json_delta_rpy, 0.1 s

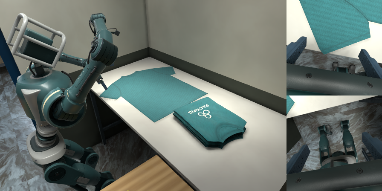R 348 -56 1223, 0 0 -100, 0 -100 0, 110. L 426 291 896, 33 0 -94, -1 -100 -1, 110. Base. Camera -66 -1036 1640, 46 71 -53, 81 -58 -9

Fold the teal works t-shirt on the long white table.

{"right": {"position": {"x": 8.8, "y": -5.5, "z": -15.5}, "rotation": {"roll": 0.0, "pitch": -1.0, "yaw": 0.0}, "grip": 0.95}}
